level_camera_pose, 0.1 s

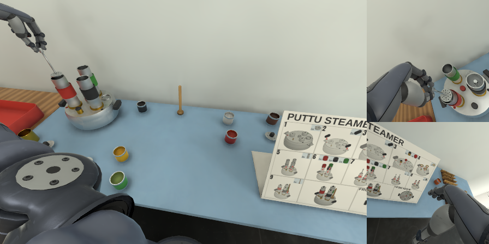R 558 275 18, 0 100 0, 57 0 82, 96, tips 15 -12 123, 21 106 124, 4 106 125, -13 107 122, -28 104 102. L -515 186 560, 0 100 0, -8 0 -100, 4, tips 14 -36 125, 24 -58 125, 7 -52 125, -10 -42 57, -22 -41 52. Base. Head 35 45. Camera 539, 0 71 71, 100 0 0
R640569254500600500557500582096t500500500i500500500m500500500r500500500l500500500 L371546390500600500492500400004t500500500i500500500m500500500r500500500l500500500 B500500500 E500500

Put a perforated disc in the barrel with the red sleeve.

L371547390501600500492500400000t500494499i499505498m500501500r500500499
